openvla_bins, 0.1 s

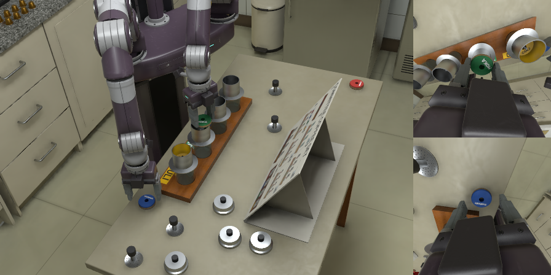R -186 172 1458, 6 74 67, -100 0 9, 76. L -12 -59 1492, 7 73 68, -80 44 -40, 50. Base. Camera 1137, -7 -74 -67

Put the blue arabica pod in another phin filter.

128 128 128 128 128 128 206 128 128 128 128 128 128 120 128 128 128
